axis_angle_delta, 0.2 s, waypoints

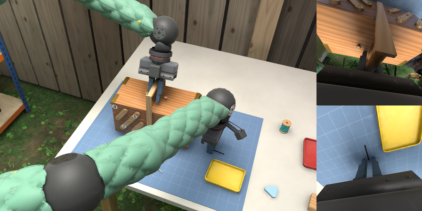R 1031 -17 12, 0 0 -100, -66 -75 0, 15. L 871 110 165, -24 -36 -90, 83 -56 0, 16. Camera 690 -604 880, 18 68 -71, 97 -26 0

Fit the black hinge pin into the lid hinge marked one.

right position: 0.0 0.0 -0.1; rotation: -0.09 0.03 1.00 0.3
left position: -0.1 0.1 -0.4; rotation: -0.68 0.72 0.13 0.8; gripper: 0.0
